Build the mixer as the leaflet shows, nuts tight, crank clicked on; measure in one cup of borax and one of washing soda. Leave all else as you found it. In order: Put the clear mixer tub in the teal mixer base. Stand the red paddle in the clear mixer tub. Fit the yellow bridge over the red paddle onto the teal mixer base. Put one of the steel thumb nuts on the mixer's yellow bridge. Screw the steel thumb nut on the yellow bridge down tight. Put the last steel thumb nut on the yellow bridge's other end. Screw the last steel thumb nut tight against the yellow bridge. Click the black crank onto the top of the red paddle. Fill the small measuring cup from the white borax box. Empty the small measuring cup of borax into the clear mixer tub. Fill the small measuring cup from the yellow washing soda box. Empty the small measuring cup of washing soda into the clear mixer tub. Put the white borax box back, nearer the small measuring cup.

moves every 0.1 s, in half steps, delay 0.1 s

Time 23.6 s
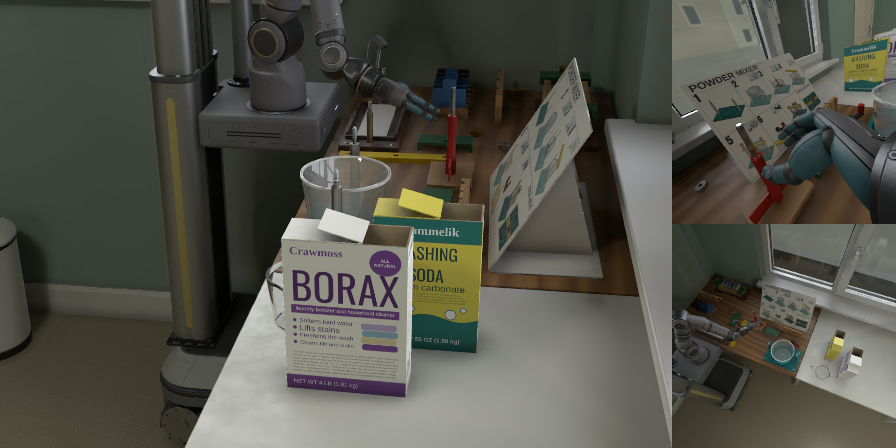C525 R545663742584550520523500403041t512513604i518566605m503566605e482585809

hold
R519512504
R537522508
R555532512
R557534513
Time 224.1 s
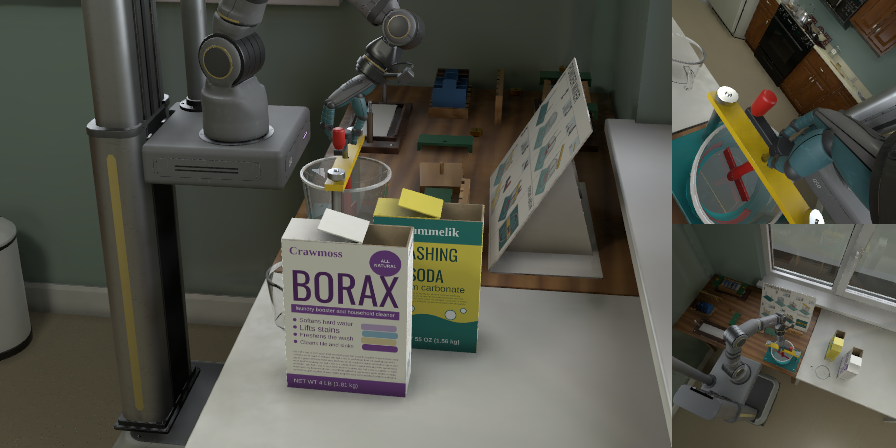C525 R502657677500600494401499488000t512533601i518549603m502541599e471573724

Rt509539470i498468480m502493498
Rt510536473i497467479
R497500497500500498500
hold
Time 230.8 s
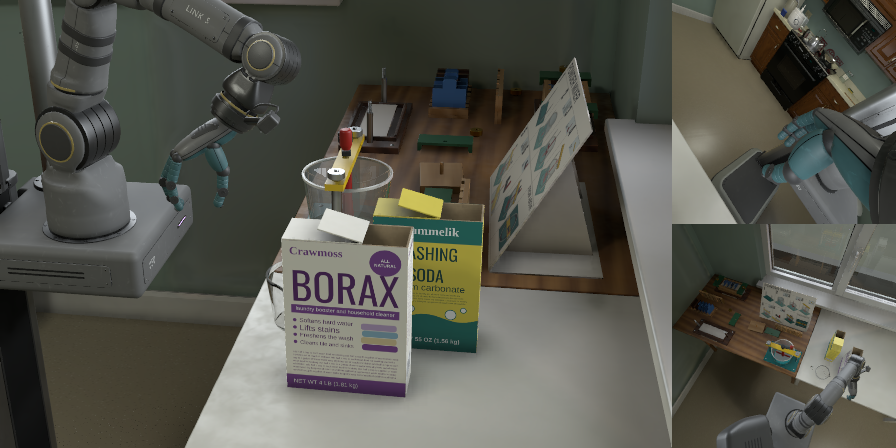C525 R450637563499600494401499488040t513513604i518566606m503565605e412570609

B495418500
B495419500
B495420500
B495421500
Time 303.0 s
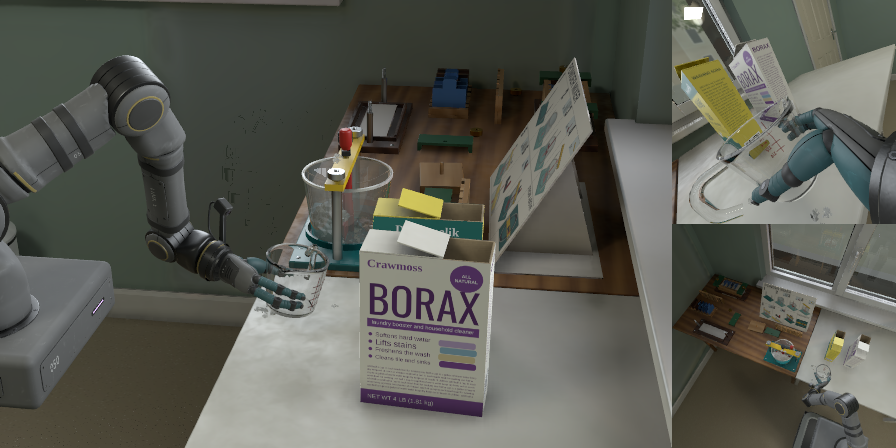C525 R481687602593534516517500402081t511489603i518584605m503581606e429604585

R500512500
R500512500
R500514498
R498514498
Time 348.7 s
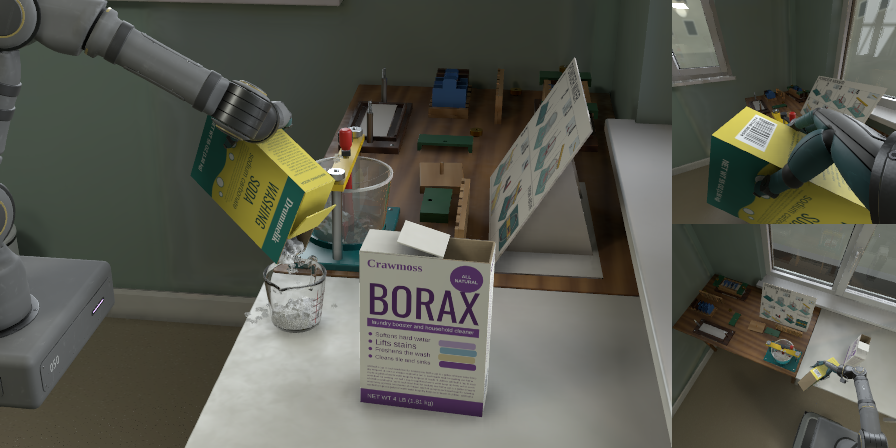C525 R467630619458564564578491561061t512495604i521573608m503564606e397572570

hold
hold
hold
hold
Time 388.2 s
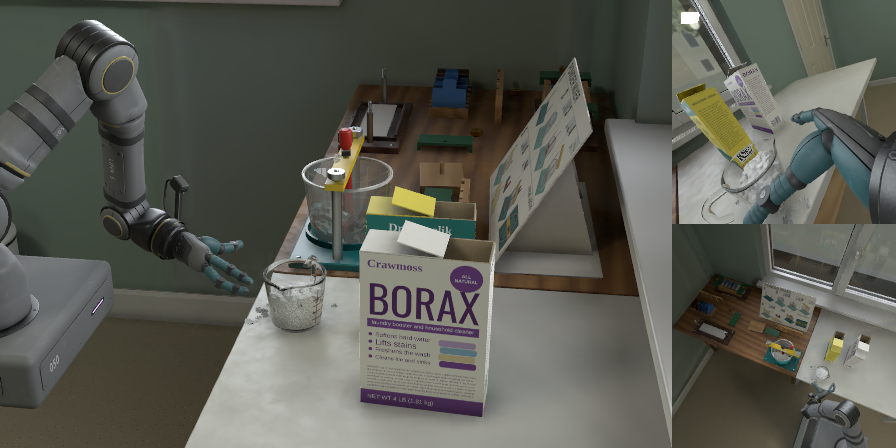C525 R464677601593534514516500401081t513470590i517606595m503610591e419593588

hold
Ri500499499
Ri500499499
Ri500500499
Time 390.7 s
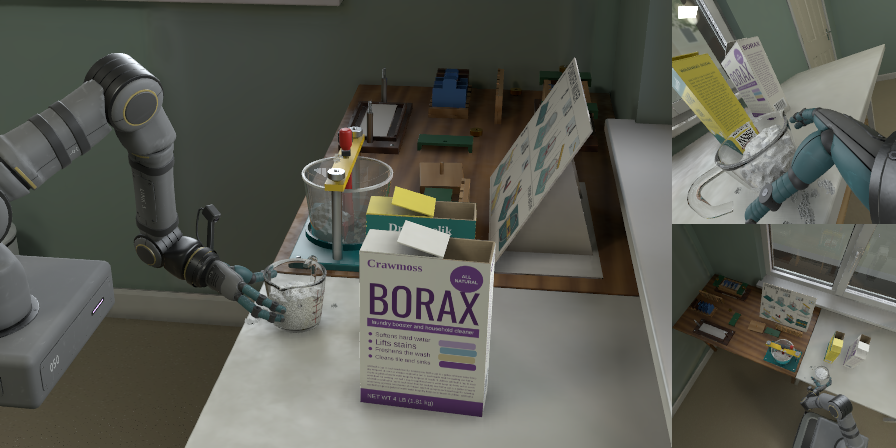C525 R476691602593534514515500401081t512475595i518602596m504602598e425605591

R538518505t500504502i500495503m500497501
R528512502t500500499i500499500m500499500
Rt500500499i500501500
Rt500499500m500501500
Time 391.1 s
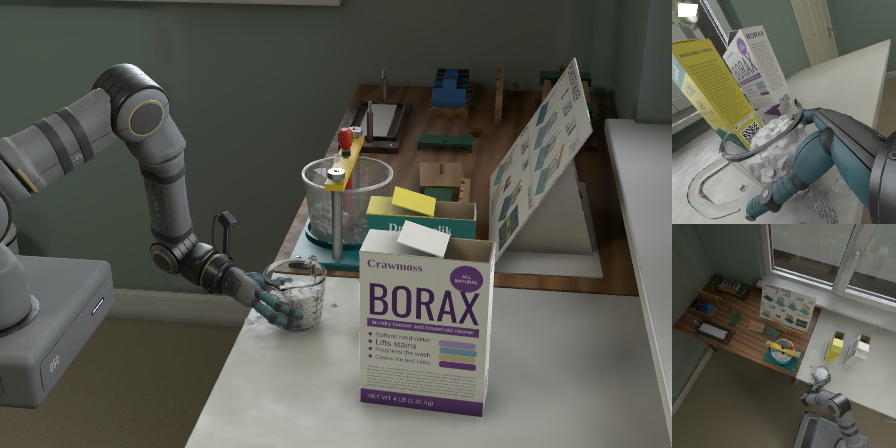C525 R482694603593534515515500401081t512478596i518600597m504601598e427609592

Rm500501500
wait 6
Rt500500499
Rt500503501i500494503m500496502
Rt500505503i500493504m500495503
Ri500493504m500495503
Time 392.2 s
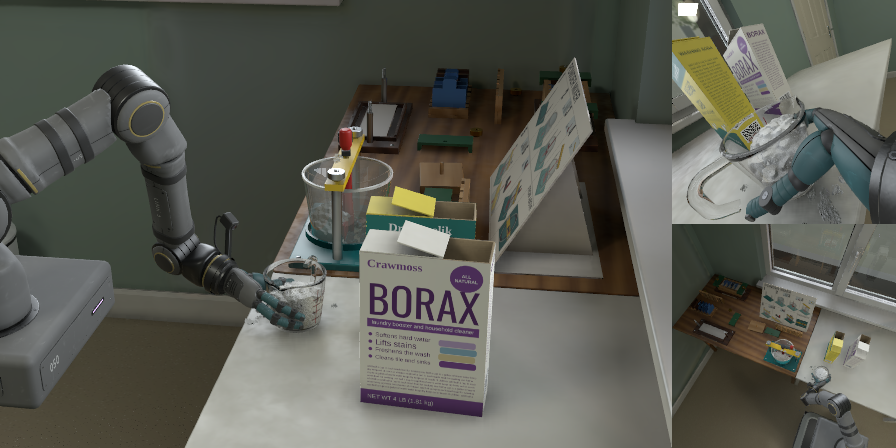C525 R482694603593534515515500401081t512478596i518600598m504601599e427609591

Rt500501501i500495503m500496503
Rt501497498i500495503m500495503
Ri500501500m500495503
Ri500501499m500495502
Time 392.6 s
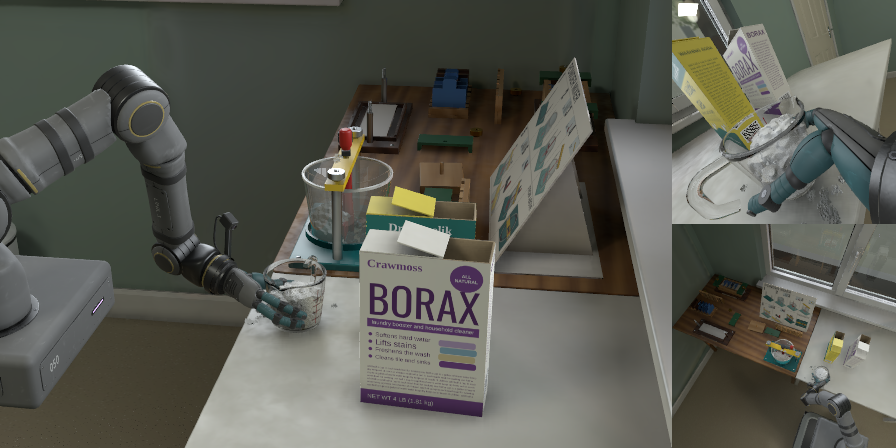C525 R482694603593534515515500401081t512479598i518593602m504594603e427609591

Rm500495502
Rm500495501
Rm500496501
Rm500495500
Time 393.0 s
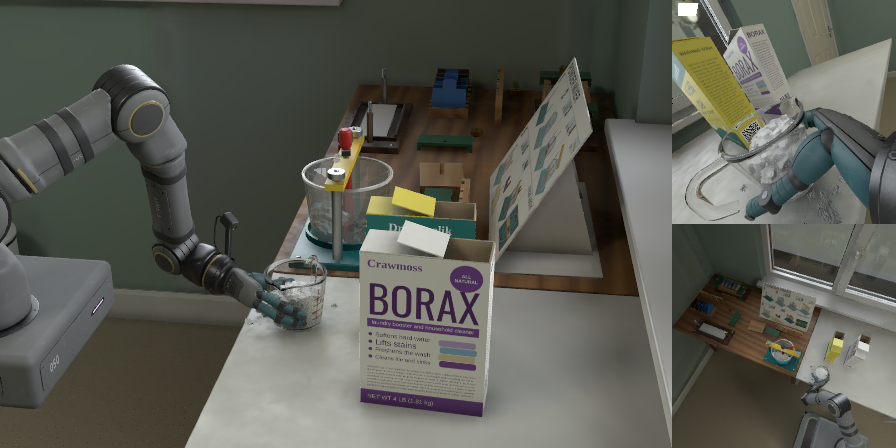C525 R482694603593534515516500401081t513478597i518594601m504588605e427609591

Rm500495500
Rm500495500
Rm500495500
Rt500507503i500496501m500497500
Rt500520507i500486504m500493500
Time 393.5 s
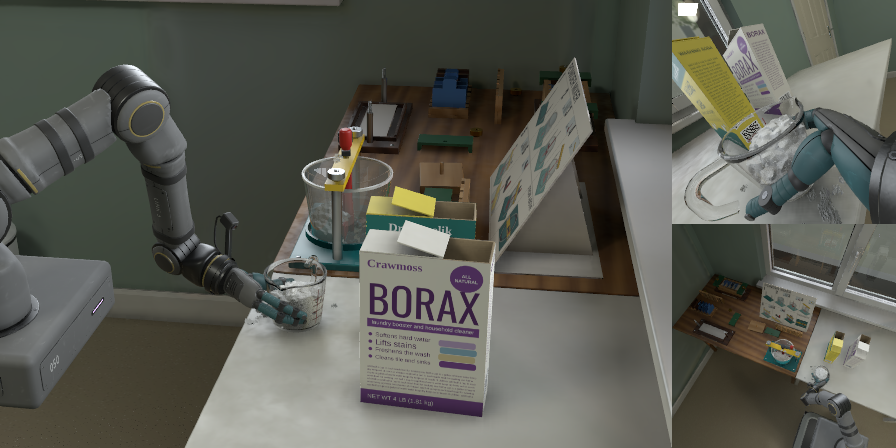C525 R482694603593534515515500401081t513478597i518594601m504582605e427609591

Rt501533508i499478505m500488500
Rt502531505i499479503m500487499
R500496498t502529504i500480503m500480498
R500482498t502536502i500476504m500477497
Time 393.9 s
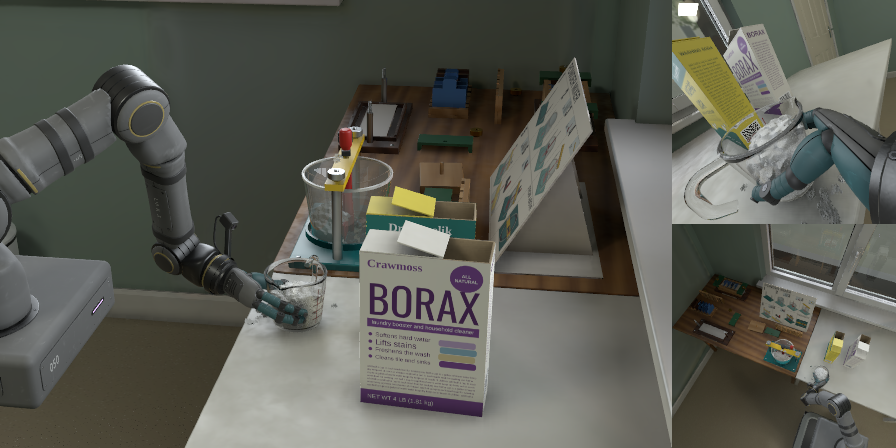C525 R482694603593534515516500401079t513491602i517583604m504582605e427609592

R500468498t500536501
R500458498
R500456498t502539501m501481497
R498462498
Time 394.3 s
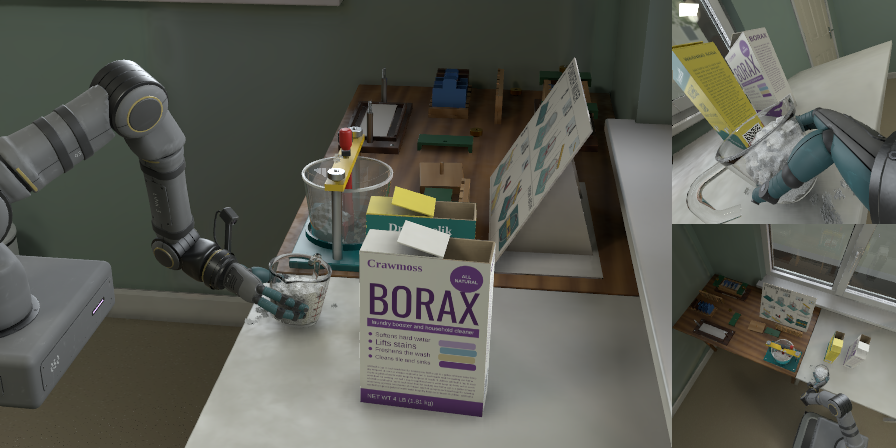C525 R482690603593535515516500401081t511490602i518585605m502580605e426605590

R498474498
Rt503544502i499469501m501476497
R500492498
hold
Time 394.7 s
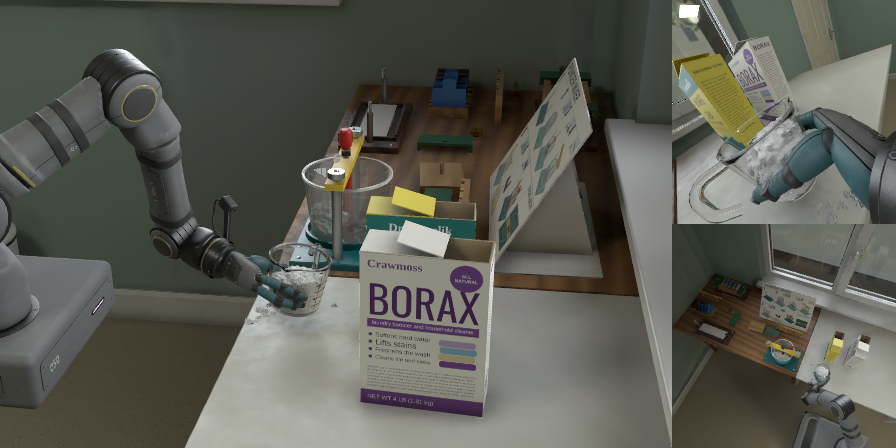C525 R482687603593535515516500401081t510489602i517585605m502581605e425603589

hold
hold
hold
hold
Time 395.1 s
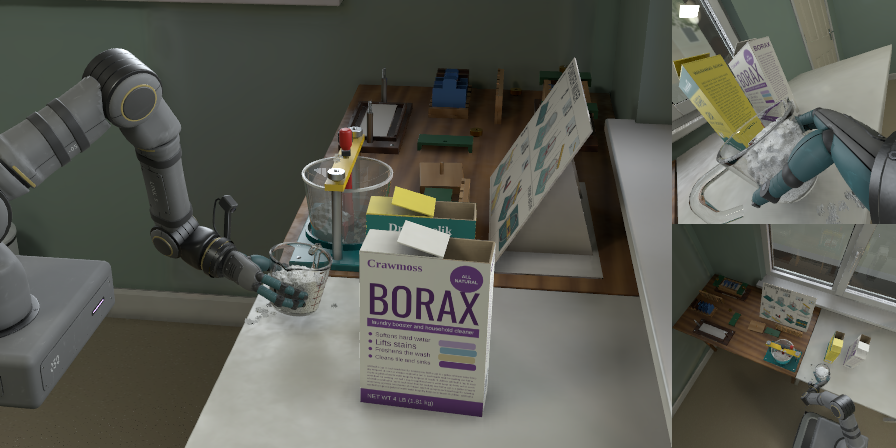C525 R482687603593534515515500401081t510488602i517583605m502581605e425603589

hold
hold
hold
hold
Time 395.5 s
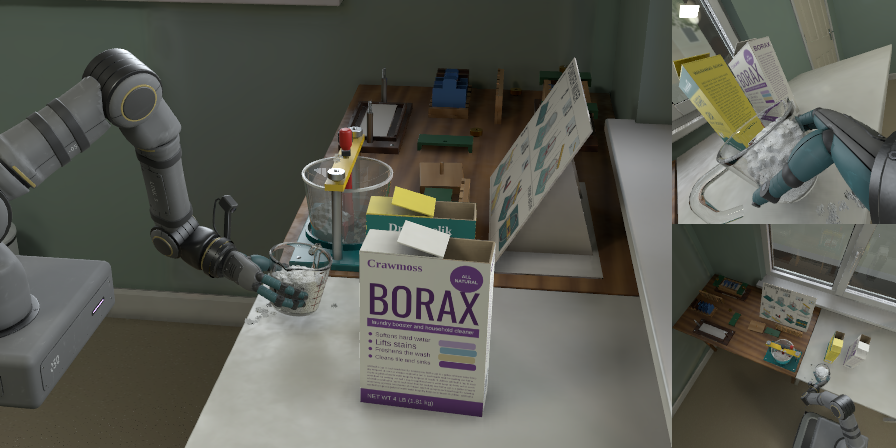C525 R482687603593534515516500401081t510488602i517583605m502581605e426603589

hold
hold
hold
hold
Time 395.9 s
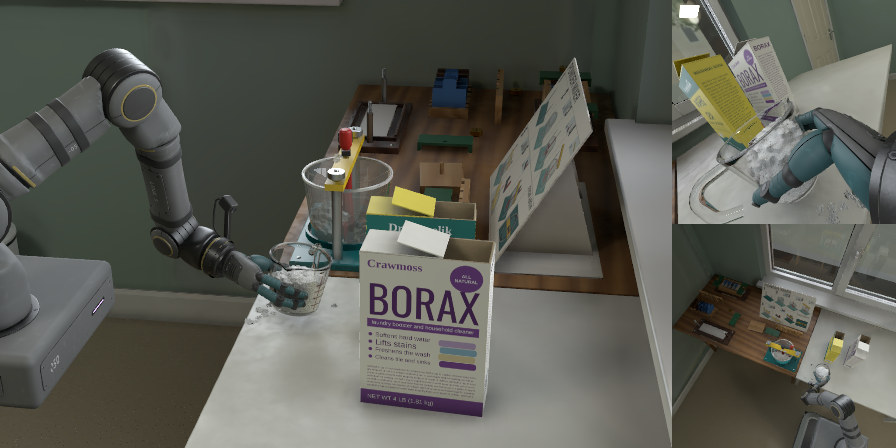C525 R482687603593534515516500401081t510488602i517583605m502581605e425603589

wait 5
R494486517500486500500
R487476538500472500500
R483468556500460498500
R479466563502454498500
R479466563502454500500
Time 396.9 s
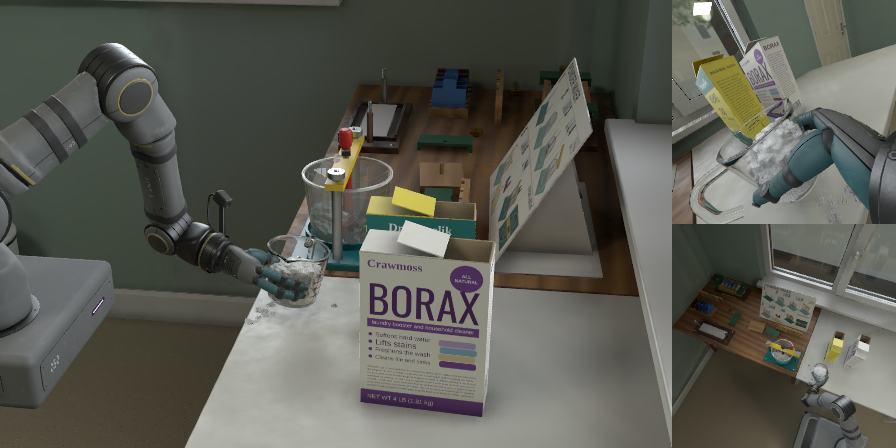C525 R481684608591534524526500403081t509488602i517583605m502581605e424600589

R479464563502452500500
R481464563500454500500
R481464563500454500500
R483464564500454498500
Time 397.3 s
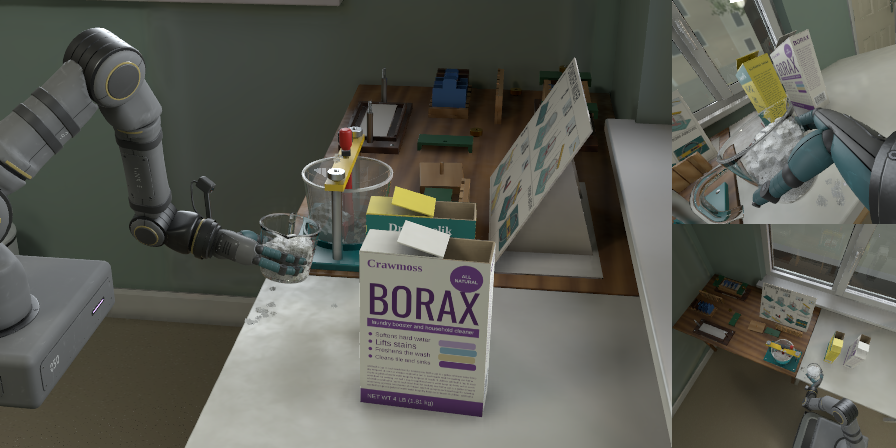C525 R478680619582534547549501413081t509488602i517583605m502581605e420595588

R483464564500452498500
R483464564500452500500
R483464566500452500500
R482466568502454502500
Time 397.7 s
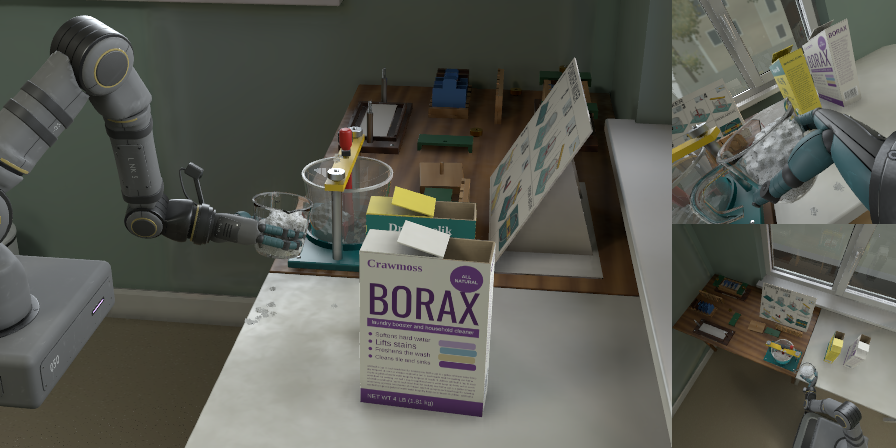C525 R475675630568534565569500428081t509488602i517583605m502581605e417590587

R482468572503454503500
R483472576505454505500
R484476580506454510500
R482480586508456512500
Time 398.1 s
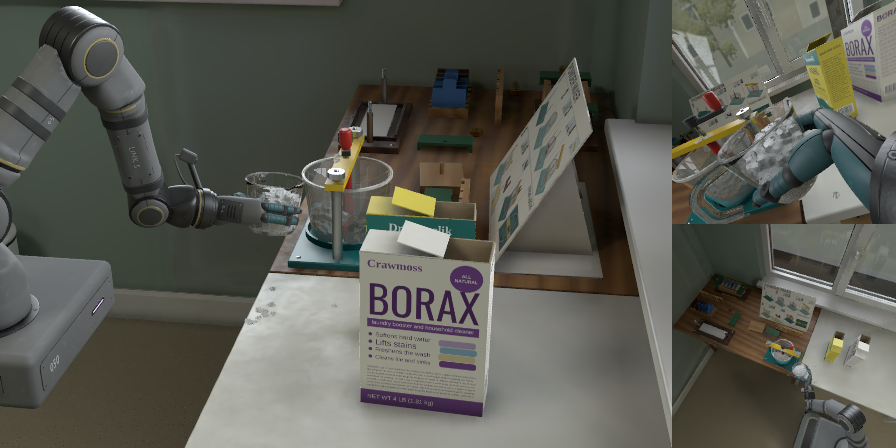C525 R471670643546534582587502450081t509488602i517583605m502581605e414586584

R483484591507456514500
R483486593509458516500
R484488595509458516500
R484488595510458519500
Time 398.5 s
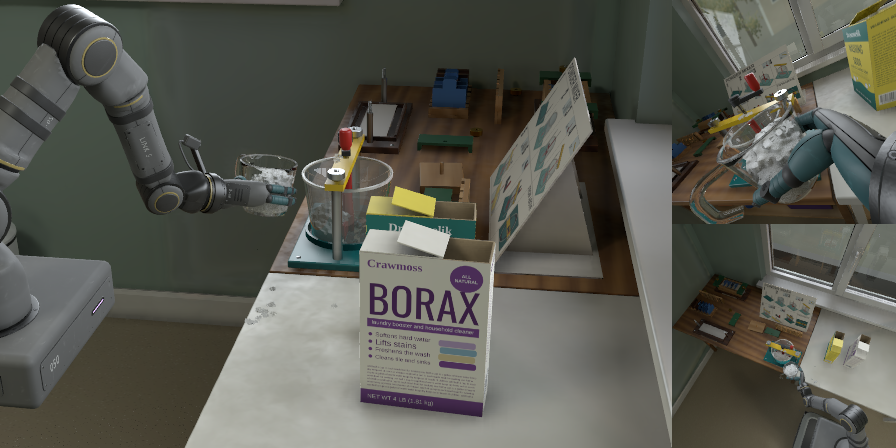C525 R468668658524533591595511472081t509488602i517583605m502581605e416587583

R484490595510458519500
R488488590511460523500
R492488582511464525500
R500484564511470531500
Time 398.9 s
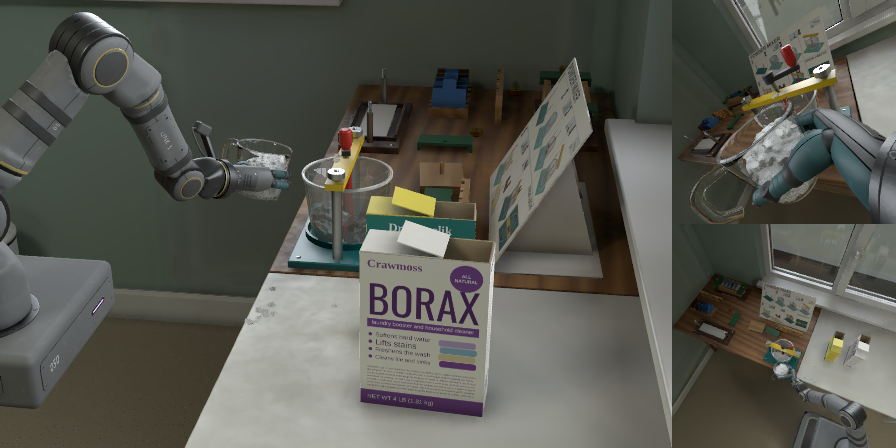C525 R465667672502530595598520491081t509488602i517583605m502581605e419589583

R506484546510478537500
R513482524511488543500
R519480508510494545500
R521480499510498547500
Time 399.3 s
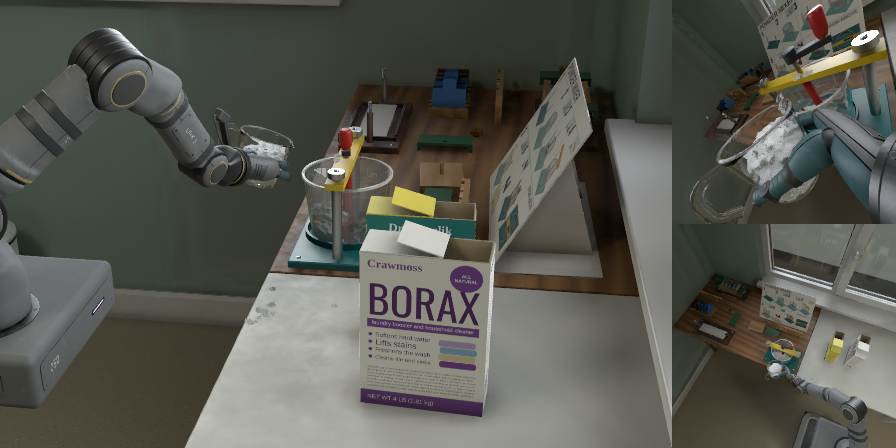C525 R464665681483523596591540507081t509489602i517583605m502581605e427595577

R521480497508500547500
R522480495508500547500
R520480494509500543500
R514484493507500532500
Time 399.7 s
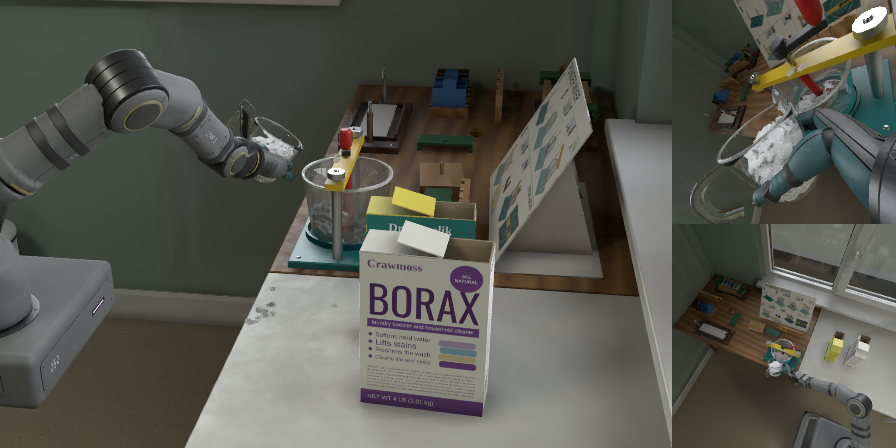C525 R467662681478514597579561509081t509489602i517584605m502581605e433601569

hold
R503492497
hold
hold
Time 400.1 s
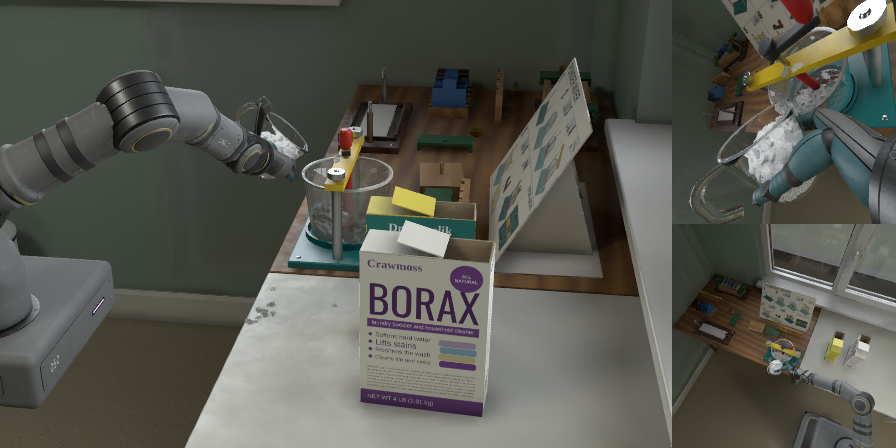C525 R469661680477509597571569511081t510489603i517584605m502581606e435604566

hold
hold
hold
R498494498
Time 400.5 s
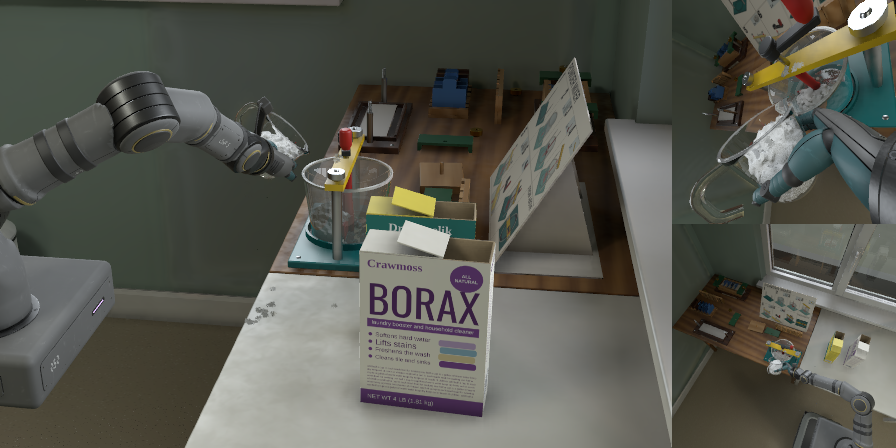C525 R469661681477509597571569511081t510489603i517584605m502581606e435604566

hold
hold
R498496498
hold
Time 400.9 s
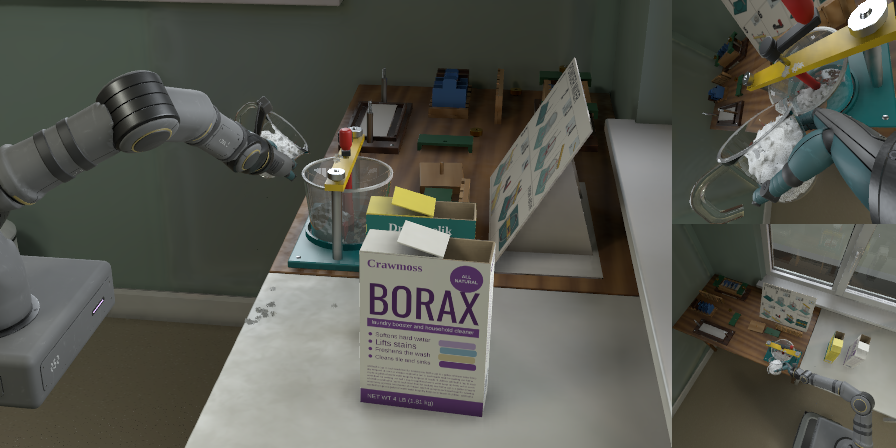C525 R469661681477509597571569511081t510489603i517584605m502581606e435604566

hold
hold
hold
hold
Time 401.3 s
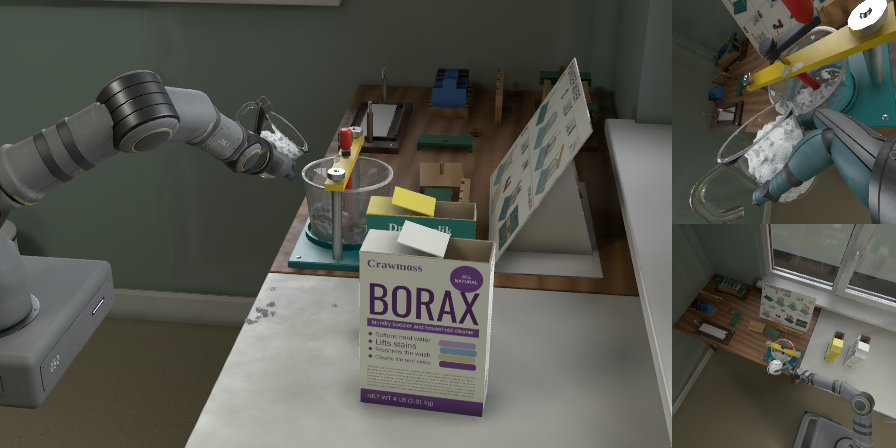C525 R469661681477509597571569511081t510489603i517584605m502581606e435604566

hold
hold
R503494497502500511500
R507490497504500519500
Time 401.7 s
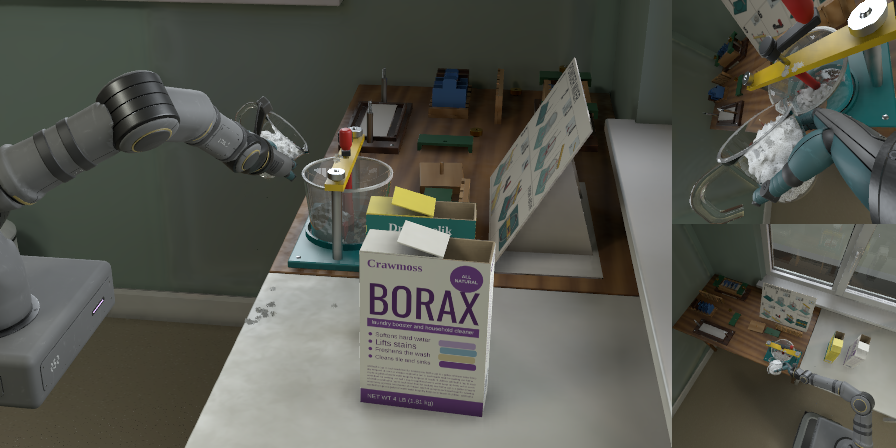C525 R469661681477509597571569511081t510489603i517584605m502581606e435604566

R511488496504500528500
R511488496505500532500
R512488494505500532500
R512488494507500534500
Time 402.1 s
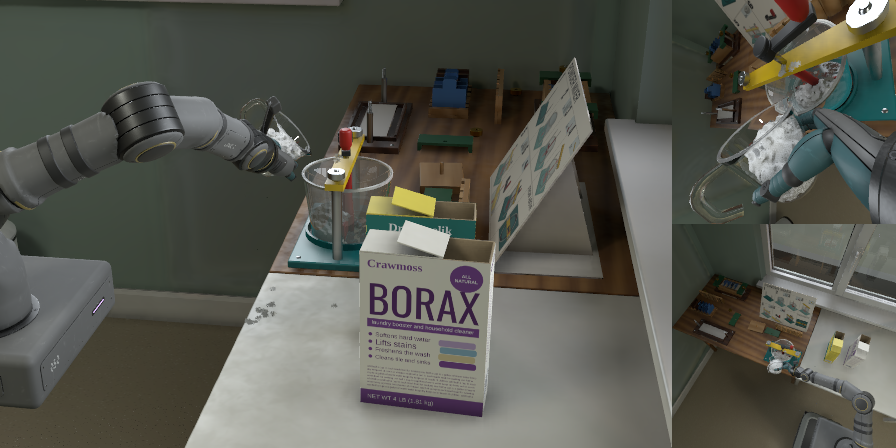C525 R470660680476504597561578512081t510489603i517584605m502581606e437609563

R512488494507500532500
R511486496507500532500
R511488496505500532500
R511488496505500534500
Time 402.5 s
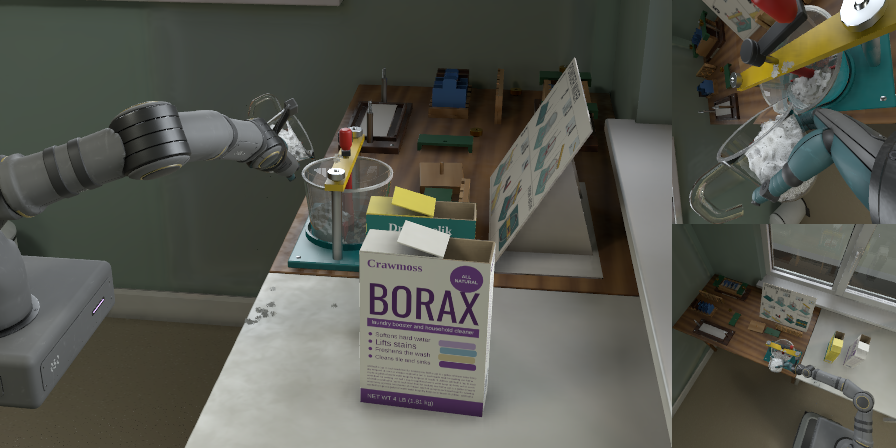C525 R472658680476496597546587515081t510489603i517584605m502581606e439613561

R511488496505500534500e509534496
R512488494507500532500e509534496
R512488494507500532500e509532498
R513488495507500532500e506526501
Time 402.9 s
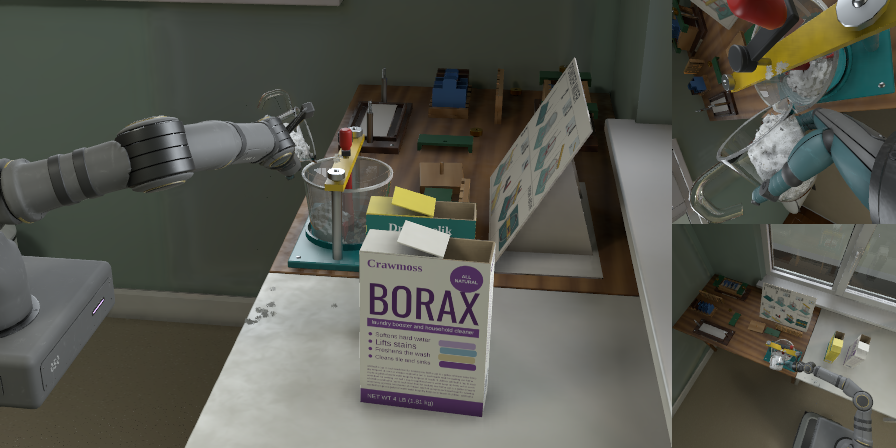C525 R474657680477490597530594517081t511489603i517584605m502581606e441618561

R513488497505500532500e505524505
R511490496505500532500
R511488496505500532500
R511488496505500532500
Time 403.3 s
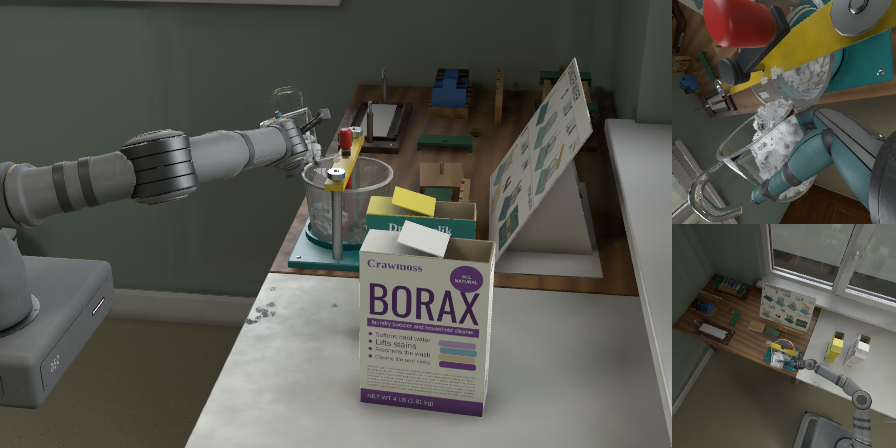C525 R476655679480483596514597520081t511489603i517584605m502581606e441622561

R511488496507500532500
R513490497507500532500
R513488497507500532500
R511488496505500532500
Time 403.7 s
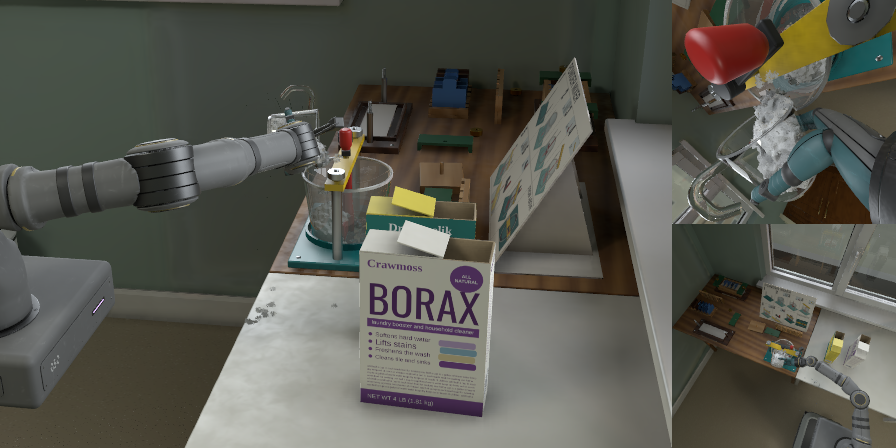C525 R478654679483477596496597523081t512489603i517584605m502581606e442625563

R511488496505500532500
R509490496505500534500
R511492496505500534500
R509492496505500532500
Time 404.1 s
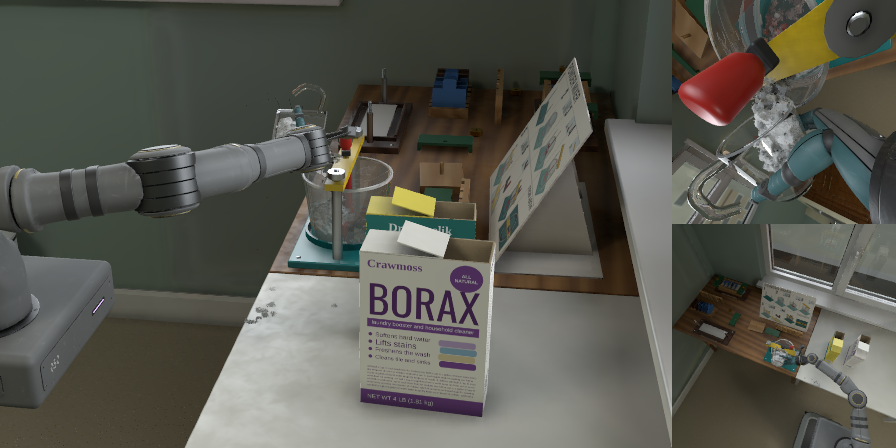C525 R480653679488472595479594526081t512489603i517584605m502581606e442628565

R509494498507500532500
R509494496507500532500
R509494496507500532500
R507494497505500532500
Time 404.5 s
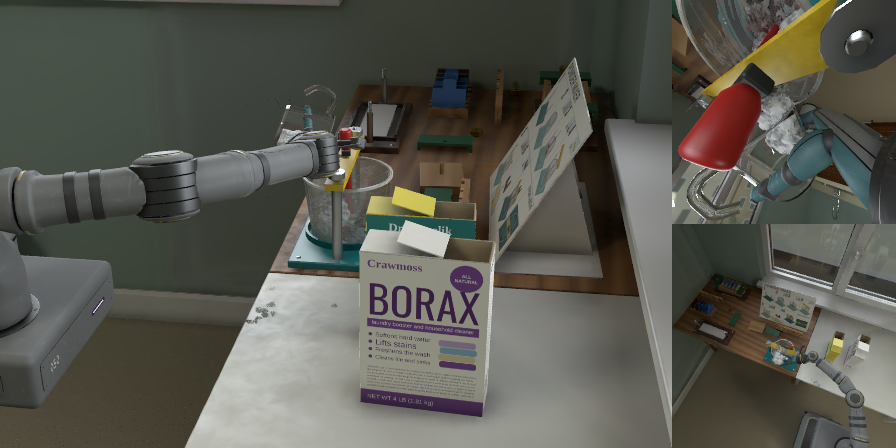C525 R482652678493467594463588528081t513489603i517584605m502581606e442631567

R507494497505500532500
R507494497505500532500
hold
hold
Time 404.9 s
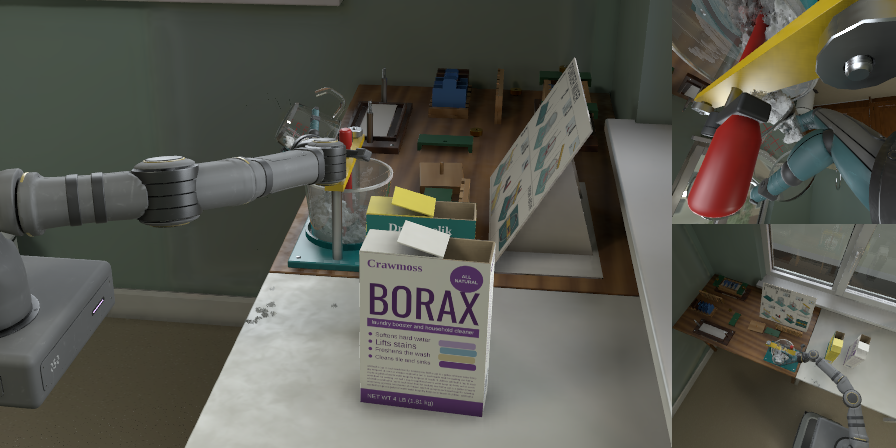C525 R483652678499464593448580531081t513489603i517584605m502581606e441634570

R501496496501500504500
R500496498
hold
hold
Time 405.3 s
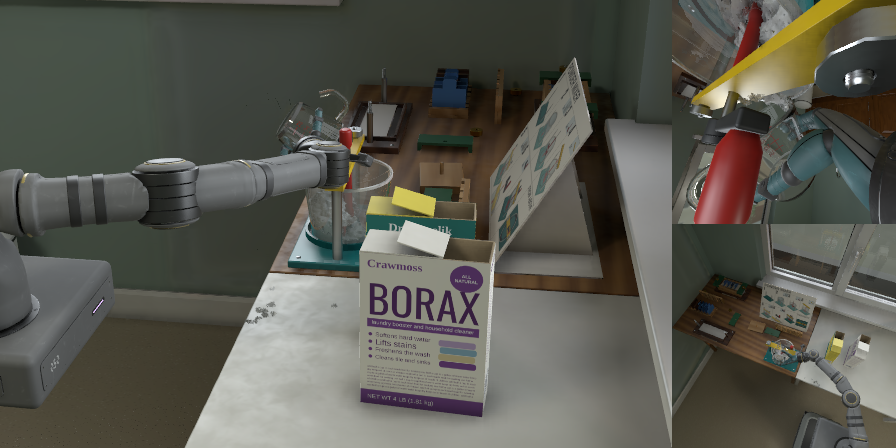C525 R484651678501463593445578531081t513489603i517584605m502581606e441634570

hold
hold
hold
hold
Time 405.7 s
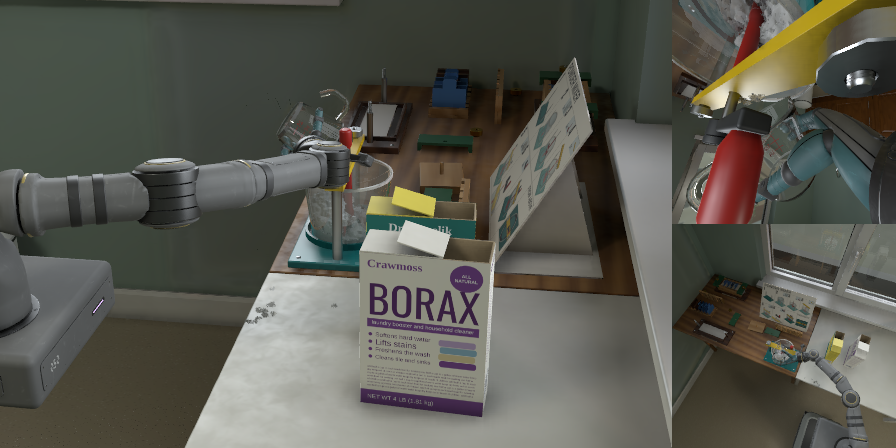C525 R484651678501463593445578531081t513489603i517584605m502581606e441634570

hold
hold
hold
R494498499497500485500
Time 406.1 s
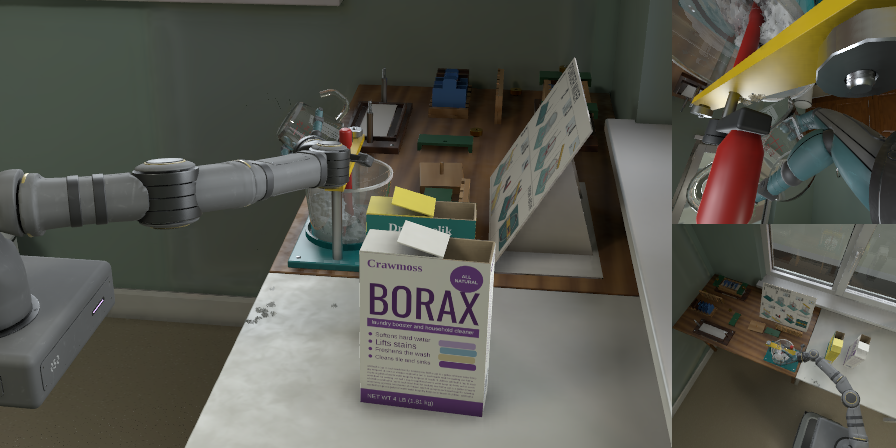C525 R484651678501463593445578531081t513489603i517584605m502581606e441634570

R490500500495500468500
R486500499494500455500
R486500499493500449500
R484502500492500447500e504478474
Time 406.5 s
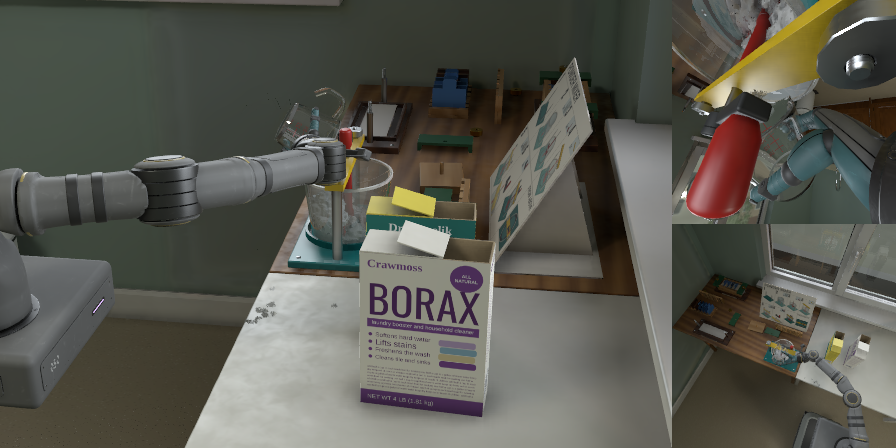C525 R482652678495466594458586529081t513489603i517584605m502581606e442631567

R484502500492500447500e501474476
R481504502492500447500
R482504500491500449500
R479508501491500449500
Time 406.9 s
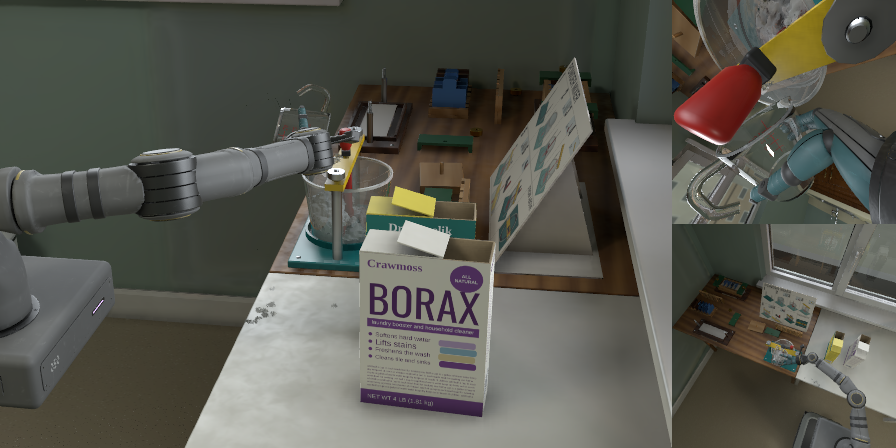C525 R480653679487473595484595525081t513489603i517584605m502581606e442627564

R480508499491500449500
R479508501491500449500
R479508501492500447500
R479508501492500447500
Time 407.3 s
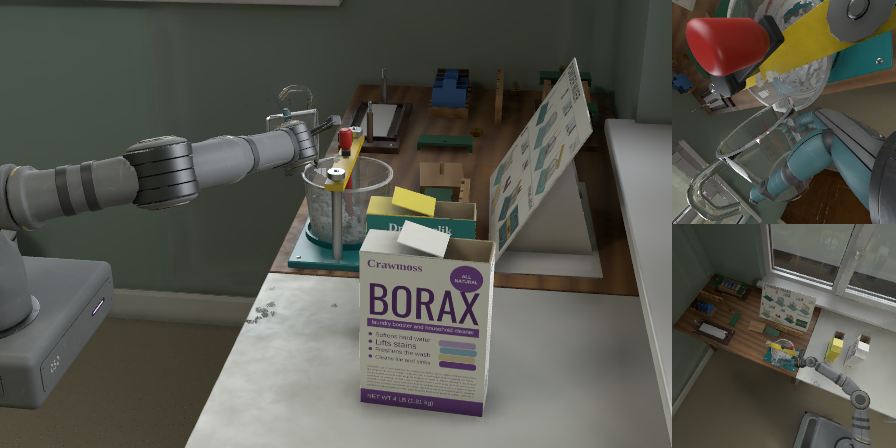C525 R476655679480482596511597520081t513489603i517584605m502581606e441621561

R479508501492500447500
R479508501491500449500
R479508501491500449500
R480510499491500449500
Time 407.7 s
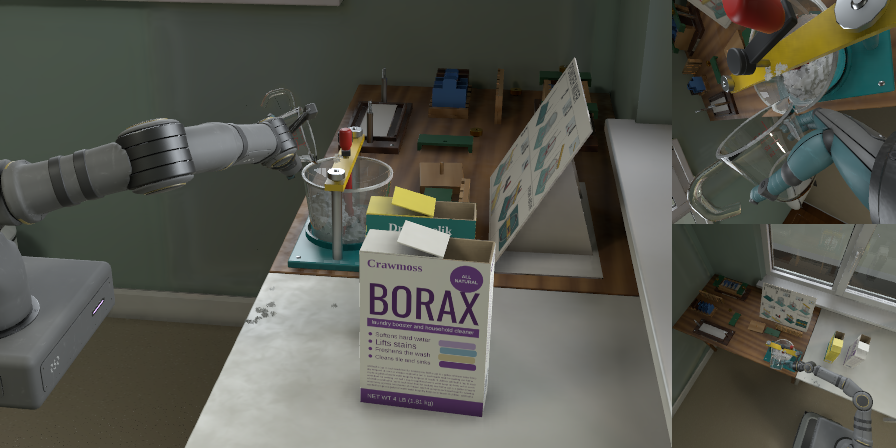C525 R474657680477491597535592516081t512489603i517584605m502581606e440616561

R480510499491500449500
R480510499493498449500
R479510501493498449500
R479512501491500449500
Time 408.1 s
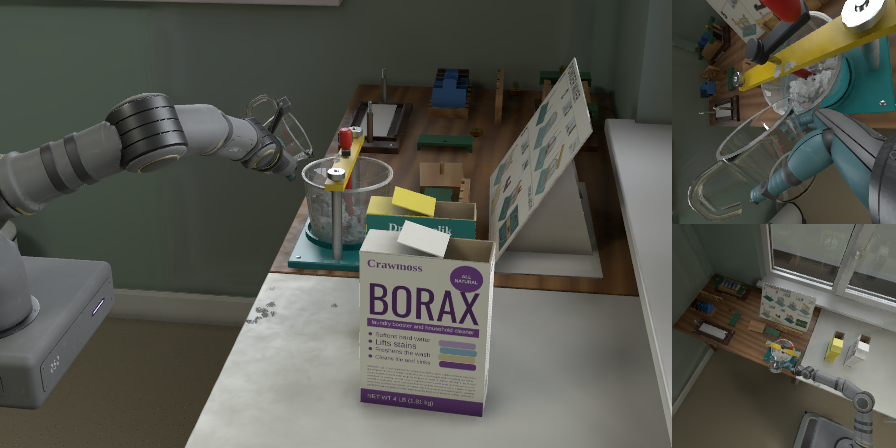C525 R470660680476504597561578512081t512489603i517584605m502581606e437607564

R479512503492500447500t503544502
R479512503492500447500
R479510501492500447500e448446566
R480510497491502449500e446452568
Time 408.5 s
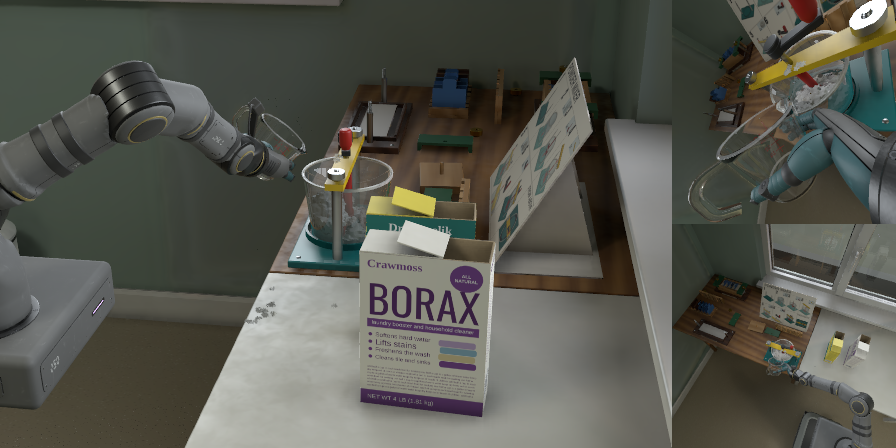C525 R467663681478515596581558509081t512489603i517584605m502581606e430598572

R479510493491504449500e444458565
R485510478491510451500e446464557
R490510461490516455500e446466547
R501508434489526460500e448464531
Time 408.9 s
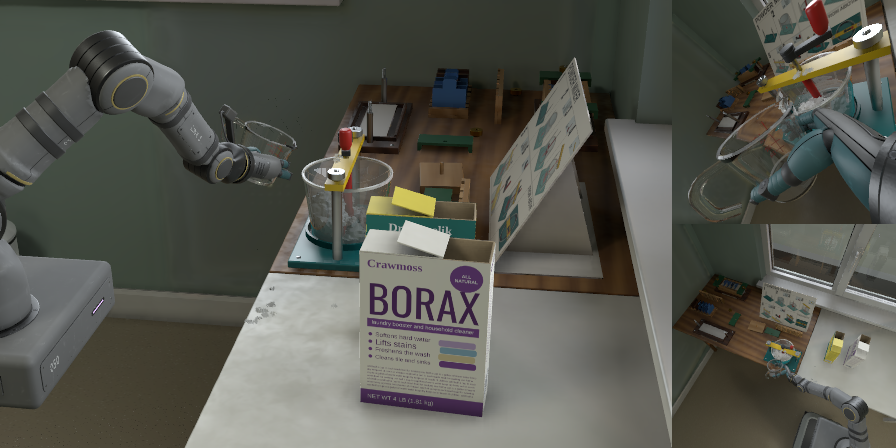C525 R464665680486524596594535505081t512489603i517584605m502581606e422592581

R508508412489536467500
R514506392488544473500
R518506385489548477500
R521506382490548481500
